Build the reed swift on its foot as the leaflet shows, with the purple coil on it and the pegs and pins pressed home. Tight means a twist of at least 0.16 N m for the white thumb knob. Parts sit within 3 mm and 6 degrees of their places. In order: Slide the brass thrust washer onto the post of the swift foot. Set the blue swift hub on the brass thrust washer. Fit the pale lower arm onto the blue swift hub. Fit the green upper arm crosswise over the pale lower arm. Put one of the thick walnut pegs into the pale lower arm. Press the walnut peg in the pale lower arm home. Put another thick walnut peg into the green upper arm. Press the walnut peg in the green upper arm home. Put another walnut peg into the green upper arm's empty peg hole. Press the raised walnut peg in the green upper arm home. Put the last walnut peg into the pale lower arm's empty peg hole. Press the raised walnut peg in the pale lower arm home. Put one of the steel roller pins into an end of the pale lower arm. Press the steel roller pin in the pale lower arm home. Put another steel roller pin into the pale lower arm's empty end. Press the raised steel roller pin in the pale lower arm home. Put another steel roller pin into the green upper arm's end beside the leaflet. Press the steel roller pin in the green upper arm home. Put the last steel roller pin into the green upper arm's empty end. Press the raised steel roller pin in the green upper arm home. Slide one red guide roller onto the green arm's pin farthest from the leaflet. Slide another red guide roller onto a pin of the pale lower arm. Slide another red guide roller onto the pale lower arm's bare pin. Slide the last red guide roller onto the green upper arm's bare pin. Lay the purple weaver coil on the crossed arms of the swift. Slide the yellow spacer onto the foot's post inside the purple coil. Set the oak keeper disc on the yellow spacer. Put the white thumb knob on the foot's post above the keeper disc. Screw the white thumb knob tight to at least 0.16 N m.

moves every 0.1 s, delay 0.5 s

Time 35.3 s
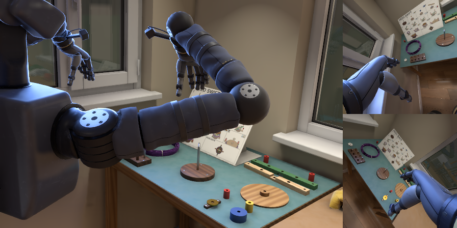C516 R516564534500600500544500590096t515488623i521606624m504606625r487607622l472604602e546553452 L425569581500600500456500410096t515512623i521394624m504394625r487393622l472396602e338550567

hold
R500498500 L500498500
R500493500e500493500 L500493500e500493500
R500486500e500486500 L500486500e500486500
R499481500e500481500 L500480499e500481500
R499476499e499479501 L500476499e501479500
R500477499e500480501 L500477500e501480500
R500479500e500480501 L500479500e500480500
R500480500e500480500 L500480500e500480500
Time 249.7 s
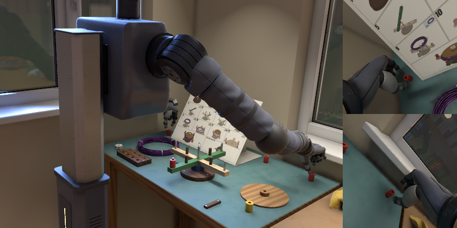C516 R645650590533593519558465574020t515523624i515572626m507543574r490540566l479539559e575588499 L505651712490599510433500426019t515477625i515429626m506457575r490460566l479461559e430592643

R502510501
R503515504
R504517505
R503516504
R503511503
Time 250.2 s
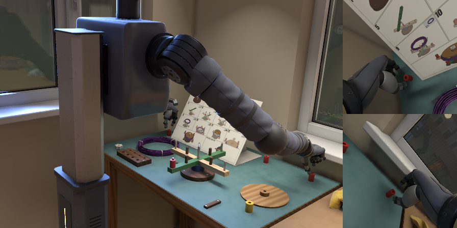C516 R644650590533593519558465574020t515523624i515572626m507543574r490540566l479539559e574589499 L505651712490599510433500426019t515477625i515429626m506457575r490460566l479461559e430592643

R502505502
hold
hold
R500500499t500505500i501493500
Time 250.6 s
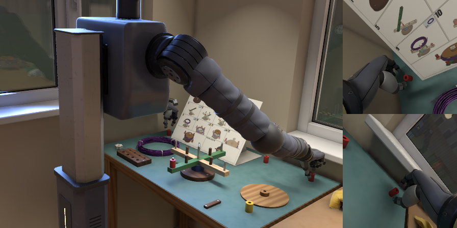C516 R646656592533592519557464574020t515523624i515572626m507543574r490540566l479539559e573590505 L505651712490599510433500426019t515477625i515429626m506457575r490460566l479461559e430592643

Ri501492500
Rt500505500i501492499
Rt500505500i501492499
hold
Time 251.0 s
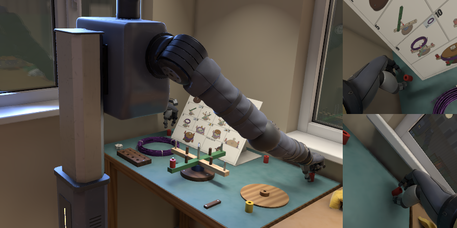C516 R646659593534592519557464574020t515523624i515572626m507543574r490540566l479539559e572590509 L505651712490599510433500426019t515477625i515429626m506457575r490460566l479461559e430592643

Rt500501500i500499500
Rt500505498i500496498m500500499
Rt501509497i501492497m500500497r500500497l500500498
Rt501512497i501489497l501500497
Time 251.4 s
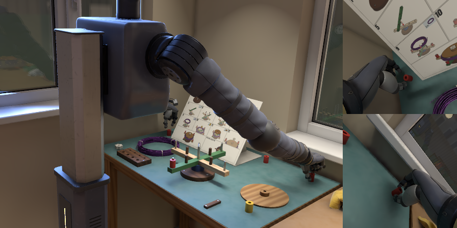C516 R647659593534592519557464574011t515528625i516563626m507543574r490540566l479539559e572590509 L505651712490599510433500426019t515477625i515429626m506457575r490460566l479461559e430592643

Ri501490497m500500497r500500497
Rm500500497r500500497l501501497
Ri502490497m500500497r500500497
Rm500500497r500500497l500500498
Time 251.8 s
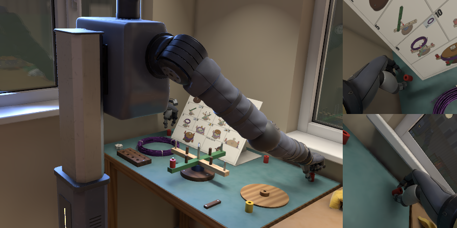C516 R646659593534592519557464574009t515528625i516562625m507543574r490540566l479539559e572590508 L505651712490599510433500426019t515477625i515429626m506457575r490460566l479461559e430592643

R500499500m500500497r500500497l500500498
R500494500
R498489499m500500497r500501498l500501498
R487486499
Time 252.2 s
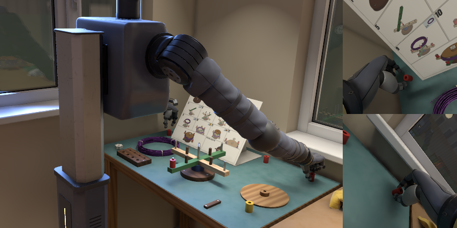C516 R647659593534592519557464574007t515530624i516561625m507543570r490540561l479540556e572590509 L505651712490599510433500426019t515477625i515429626m506457575r490460566l479461559e430592643

R475485497500499500500m500500497l500501498
R464482494m500501498r499501499
R457480493500498500500e491508463
R453479493e491505465
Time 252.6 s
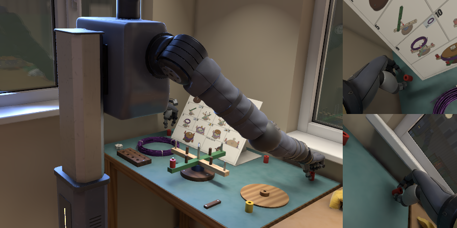C516 R647658593534592519557464574007t515530624i516561625m507544567r491540559l479540553e572590508 L505651712490599510433500426019t515477625i515429626m506457575r490460566l479461559e430592643

R451480492500498500500m500501499r500501499l500501500
R450480492500498500500
R450480491500497500500
R450481491
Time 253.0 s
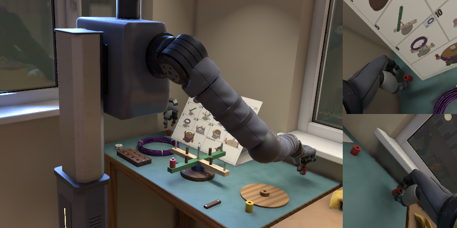C516 R637651591533592519557464574007t515530624i516561625m507544564r490541557l479541551e570594496 L505651712490599509433500426019t515477625i515429626m506457575r490460566l479461559e430592643

R449482491500498501500
R449483491500498501500e490502483
R449483491499497500500
R449484491
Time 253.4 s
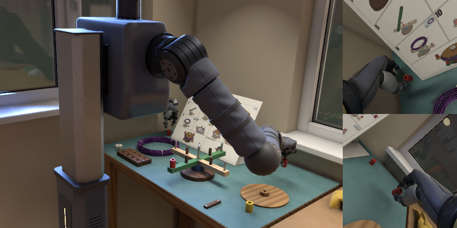C516 R615642587534592520555464576008t515530624i516561625m507545563r490542556l478542551e565596481 L505651712490599510433500426019t515477625i515429626m506457575r490460566l479461559e430592643

R449485491500498500500
R450486491500498501500
R452488491500498501500
R458493493500498500500e486507496
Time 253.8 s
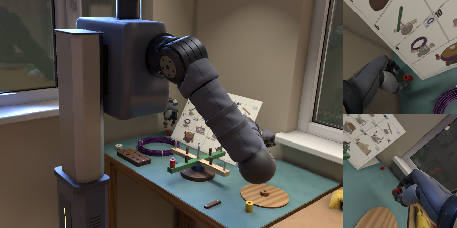C516 R593634582533592521552464577008t515530624i516561625m507545562r490542556l478542551e560598472 L505651712490599510433500426019t515477625i515429626m506457575r490460566l479461559e430592643

R466498494
R481506496499499500500
R493511499
R499508500
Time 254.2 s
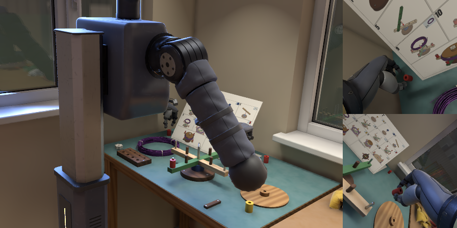C516 R571627577532592522550464579008t515530624i516561625m507545562r490542556l478542551e553601467 L505651712490599510433500426019t515477625i515429626m506457575r490460566l479461559e430592643

R500503500
hold
hold
hold
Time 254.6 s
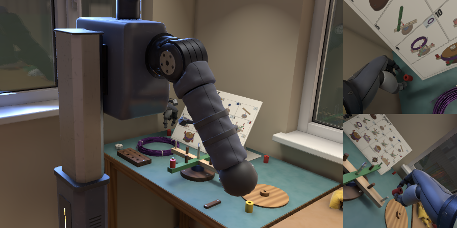C516 R557626574532592522548464580008t515530624i516561625m507545562r490542556l478542551e547603465 L505651712490599510433500426019t515477625i515429626m506457575r490460566l479461559e430592643

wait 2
R500501500498500501500 L500504500
R500503501496500503500 L500508500
R501504502494500504500 L500513500
R502504502493500504500 L501516500
R501504502493500504500 L500515500
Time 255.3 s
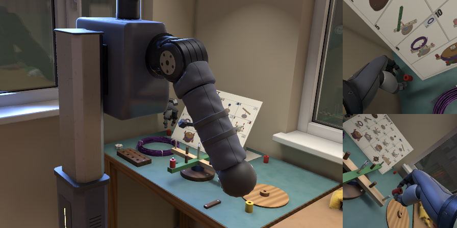C516 R556628574532592522548464580008t515530624i516561625m507545562r490542556l478542551e547604465 L505651712490599510433500426019t515477625i515429626m506457575r490460566l479461559e430592643

R500504502494500504500 L500510500
R500505501495499503500 L500505499
R500506500
R500507500499500501500
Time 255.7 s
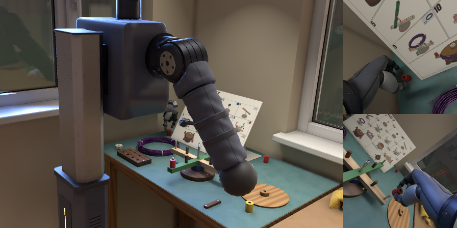C516 R556629574528594517549471582008t515530624i516561625m507545562r490542556l478542551e548604468 L505654712490599510433500426019t515477625i515429626m506457575r490460566l479461559e431593642

R500506500
R500506500
R499507500
R499509500
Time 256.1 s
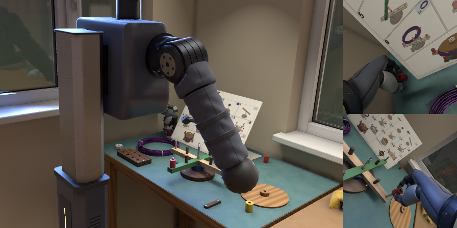C516 R556631575523597508550481585008t515530624i516561625m507545562r490542556l478542551e550605472 L505659712490599509433500426019t515477625i515429626m506457575r490460566l479461559e432594641

R499511500
R500512500
R500512500
R499510500500500498500
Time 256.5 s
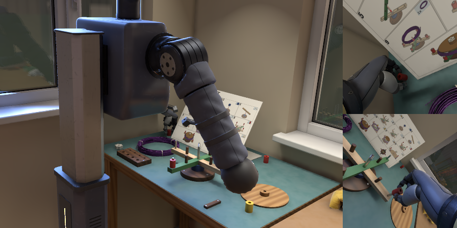C516 R556634575522597507550482585008t515530624i516561625m507545562r490542556l478542551e549605472 L505659712490599510433500426019t515477625i515429626m506457575r490460566l479461559e432594641

R498508499
R498504500500500499500
R500501500
hold
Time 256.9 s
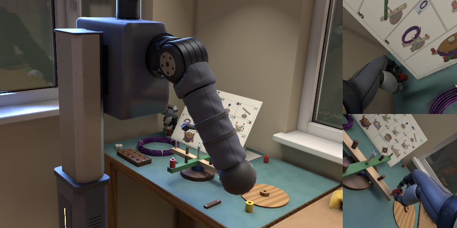C516 R556639575523597507550482585008t515530624i516561625m507545562r490542556l478542551e548606471 L505659712490599510433500426019t515477625i515429626m506457575r490460566l479461559e432594641

R500500500
Rt501508498i501492498r500501500 Lt500494500i500505500
Rt500503499i500497499
Rt500499500i500501500r500499500 Lt500494500i500506500
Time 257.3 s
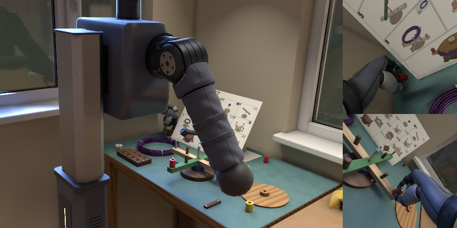C516 R556642575524597507550481585008t515530624i516561625m507545562r490542556l478542551e546606471 L505659712490599510433500426019t515477625i515429626m506457575r490460566l479461559e432594641

Rt500498500i500502500r500499500 Lt500495500i500506500
Rt500497500i500503500 Lt500495500i500506500
Rt500496500i500504500 Lt499495500i500506500
Rt500495500i500507500m500499505r500500503l501498502 Lt500496498i500505498m500500499
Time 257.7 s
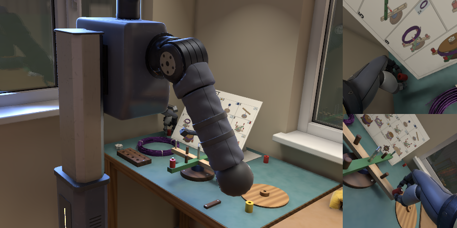C516 R556642575525597507550481585008t515530624i516561625m507545562r490542556l478542551e546606471 L505659712490599510433500426017t515476625i515430626m506457575r490460566l479461559e432594641

Ri499506500m500498507r500499504l500499503 Lt500492497i501509497m500500497r500499498l500500498
Rt500498500m499499508r500499507l500498506 Lt501488496i502512496r500500497
Rm499500506l500499504 Lm500500497r500500497l501500497
Rm500500505r500500504 Lt501487496m500500497r500500497
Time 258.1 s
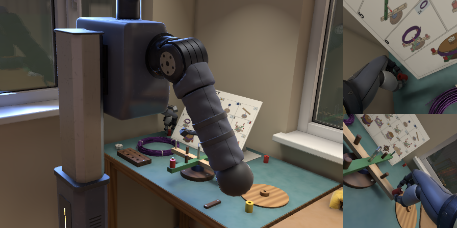C516 R556642575525597507550481585012t515527624i516563625m507545562r490542556l478542551e546606471 L505659712490599510433500426008t515470625i515437626m506457575r490460566l479461559e432594641

Rm500500502l500500502 Lm500500497r500500497l501499498
Rm500500502r500500502 Lm500500497r500500497l500500498
hold
Rl501500501 Lt501489497i502512496m500500497r500500497l500500498
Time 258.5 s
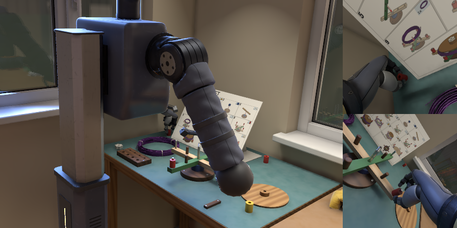C516 R556642575525597507550481585019t515523624i515570625m507544568r490541560l478540554e546606471 L505659712490599510433500426007t515469624i515438626m506457573r490460565l479461558e432594641

R500499500 L500499500
R500494500e504498500 L500494500m500500497r500499497l500499498
R501488500e506497502 L500487500
R504480503501501500500e507498505 L501478496500501500500m500500497l500499498
